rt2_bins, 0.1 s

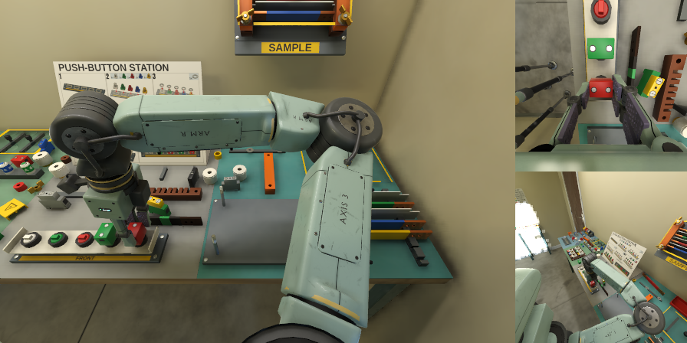R 374 361 79, -6 13 -99, 93 38 -1, 35. Base. Camera 232 31 484, 67 27 -69, 38 -93 0

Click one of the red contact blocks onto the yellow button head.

0 128 128 128 128 128 128 198 128 128 128
